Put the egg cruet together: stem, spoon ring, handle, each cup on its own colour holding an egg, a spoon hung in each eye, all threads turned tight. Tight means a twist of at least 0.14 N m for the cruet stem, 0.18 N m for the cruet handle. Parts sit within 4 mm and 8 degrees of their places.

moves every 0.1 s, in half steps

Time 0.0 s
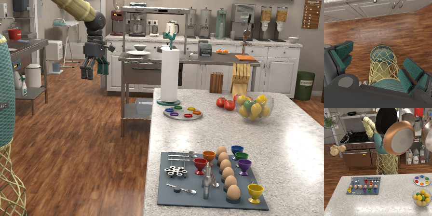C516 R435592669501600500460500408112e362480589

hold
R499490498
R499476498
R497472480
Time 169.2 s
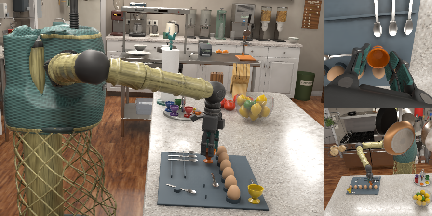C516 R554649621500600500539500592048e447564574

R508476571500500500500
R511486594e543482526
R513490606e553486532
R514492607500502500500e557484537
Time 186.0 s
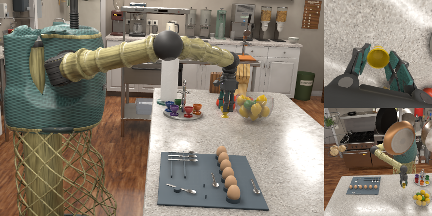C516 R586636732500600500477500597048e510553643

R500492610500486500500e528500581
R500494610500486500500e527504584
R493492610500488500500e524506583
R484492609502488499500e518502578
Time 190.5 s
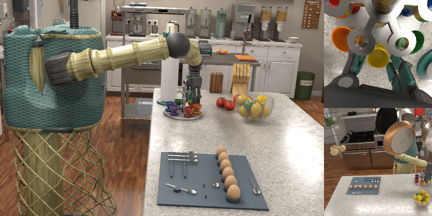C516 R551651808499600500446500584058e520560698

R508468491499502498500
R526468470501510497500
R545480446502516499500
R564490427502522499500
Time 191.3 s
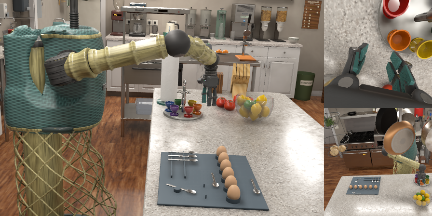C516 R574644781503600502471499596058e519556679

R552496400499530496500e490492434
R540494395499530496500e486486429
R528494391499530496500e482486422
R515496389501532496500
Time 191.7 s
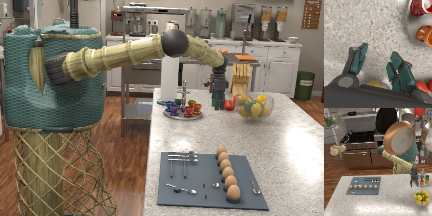C516 R582643758506600501494500600058e516553663

R506496388501532496500
R497494387499532496500e468476418
R491494389499532496500e466482419
R491496389497532499500e463482422
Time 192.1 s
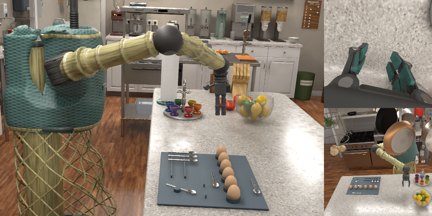C516 R581643734509600499518499598058e509549645

R493494386497532499500e460482425
R491496389497532497500e458484428
R491496389497532497500e455484431
R493494386497532497500e454484433
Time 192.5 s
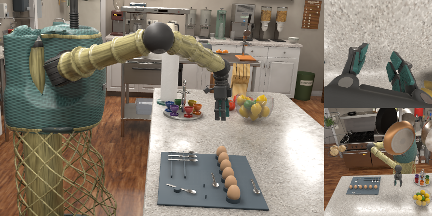C516 R579642709511599495541500591058e500545629

R493496386497532499500e452486434
R493494388497530499500e453490438
R491496389497532497500e452494440
R492494391497532497500e453496444
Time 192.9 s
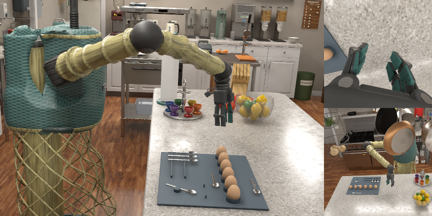C516 R578641684512599492562499578058e489543615

R491496387497532497500e452496447
R491496389496530499500e454496452
R491494387496532499500e455498454
R493494388495532498500e455500456
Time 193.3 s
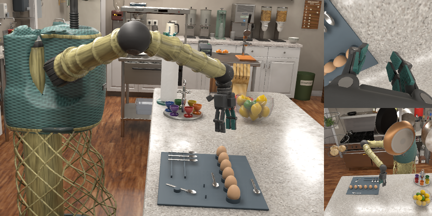C516 R576640660510599487579500562058e479543603

R493494388495532498500e456502458
R493496386496532499500e457504462
R491496389496532499500e460504465
R491496389496532499500e462504469
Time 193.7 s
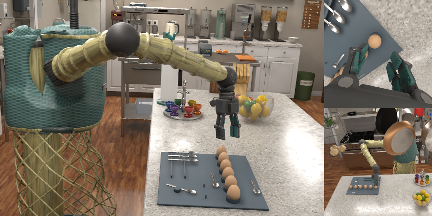C516 R574639635508598483591500541058e469544594

R492492391495532498500e465504472
R492494391495530498500e468506473
R491494389494532500500e471508476
R491496389494532500500e476508481
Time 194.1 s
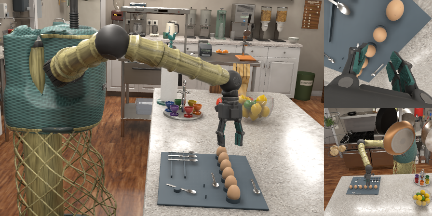C516 R572638610504598478598500518058e462545588

R493496388494532500500e477508482
R491494389496532499500e482510483
R491494389496532499500e485510486
R492494391494530500500e490510491
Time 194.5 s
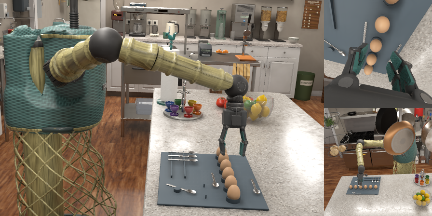C516 R570637589499597476600500497058e457548584

R491494389494532500500e495512491
R491494389494532502500e501512496
R492494391494530502500e506514498
R493498401494528500500e508516499
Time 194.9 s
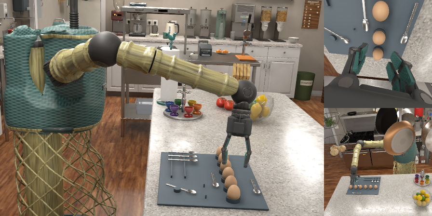C516 R568636561492596474596500471058e457551583

R494502413496524499500e511514501
R496514446496516501500e511514502
R499524479
R501518497497502499500
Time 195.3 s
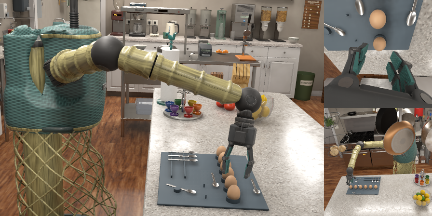C516 R568640551488596473592501461058e459554583

hold
hold
hold
hold
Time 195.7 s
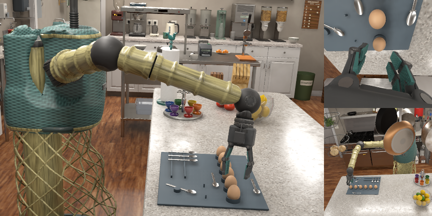C516 R567640551489596473592500461058e459554583

hold
R499498504
hold
hold
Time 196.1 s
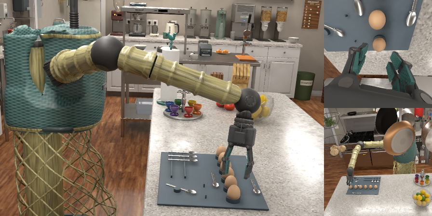C516 R568640551489596473592500461058e459554583

hold
R501514502
R499534503
R498552501
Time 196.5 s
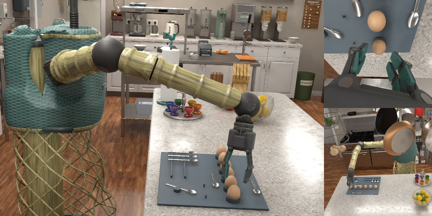C516 R568645551489596473592500461058e460555583

R500558500
R498548501e512524498
R499532503e503518497
R499512503500500500500e504510499
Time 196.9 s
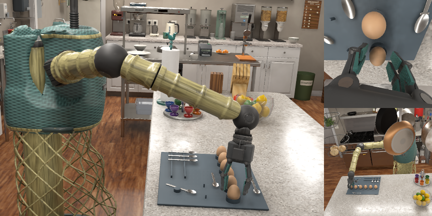C516 R568655551489596473592500461058e462560583

R499502503
hold
R498498501500500500477
hold
hold
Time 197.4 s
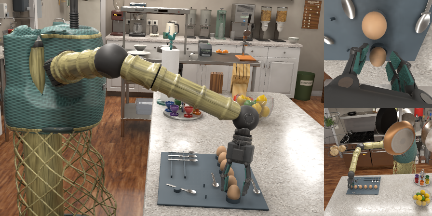C516 R567655551488596473592500461046e462560583

hold
hold
hold
R501498502500500500495
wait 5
R498498501
hold
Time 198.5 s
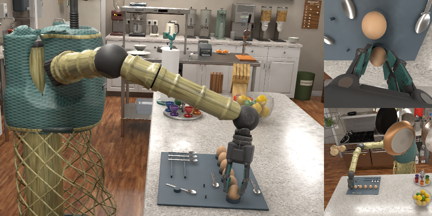C516 R567655551488596473592500461039e462560583

hold
hold
R499480503
R499458504
R500430519
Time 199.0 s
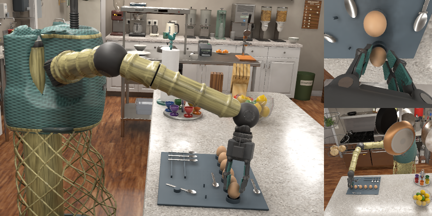C516 R567651551489596473592500461039e461558583

R500414538500502500500e486464503
R500430568500504500500e492462507
R500456593501506502500e500466513
R503478607499508503500e510474516
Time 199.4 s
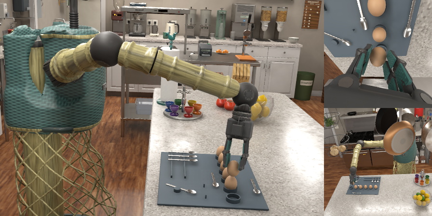C516 R567637565488596474591500459039e458550584

R502490609501508502500e512478517
R500494612501508502500e515478520
R501494614502508499500e520478523
R501494614502508499500e521478524
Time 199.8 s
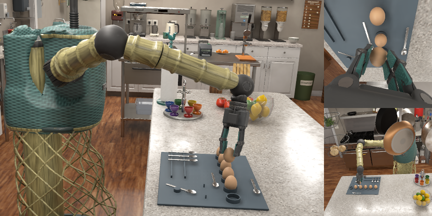C516 R568635588487596474588500453039e462545588

R500494612501508502500e524480528
R500494612501508502500e529482530
R500494612500506500500e530482532
R501494614502506499500e531482534
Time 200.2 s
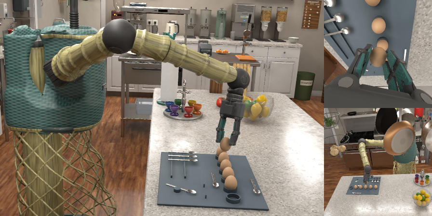C516 R568634612485595474586500449039e467540595

R500494612503508501500e534482537
R502494609501508502500e537484540
R502494611500508500500e538486542
R500494610500508500500e536484545
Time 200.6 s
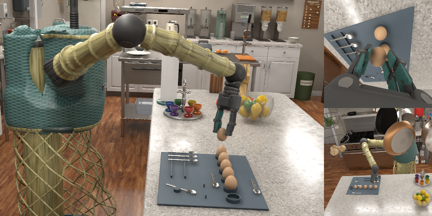C516 R568633636484595475583500444039e475537603

R500494612502508499500e538484548
R502494611502508499500e538486550
R502494609500506500500e539488552
R500494610501506502500e538488557
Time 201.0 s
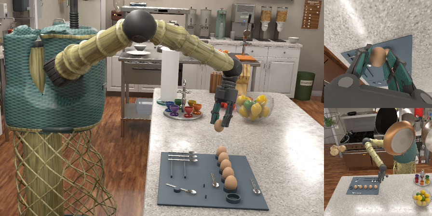C516 R568632660482596476580500440039e484533615

R500492610502508499500e539490558
R502492609502508499500e537490559
R502494609500508500500e538492563
R502496609500508500500e537496565
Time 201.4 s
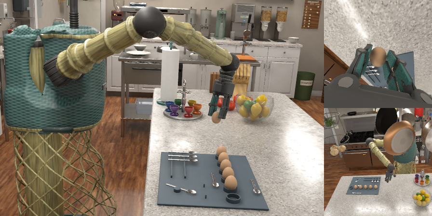C516 R569631684481596477576500435039e492531628

R501496608500508500500e535496566
R500492610502506499500e534496569
R500492610502506499500e533498571
R502494609500508500500e531500572
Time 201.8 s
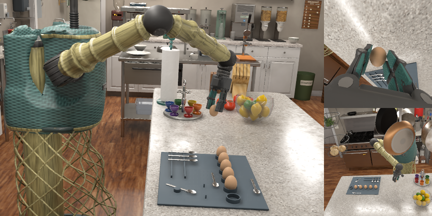C516 R569629708480596479573500431039e499530644

R501494608500508500500e530502574
R502496609502506499500e528504575
R501496608502506499500e526506576
R501494608500508500500e523506579
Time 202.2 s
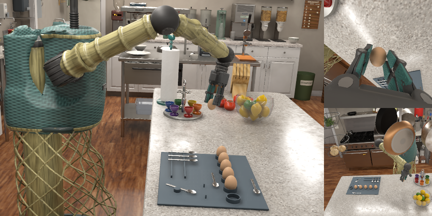C516 R569628731479596480569500427039e506531660

R500494610500508500500e522508581
R500494610500508500500e518508583
R497494609502508499500e516508583
R493494608502506499500e513512580
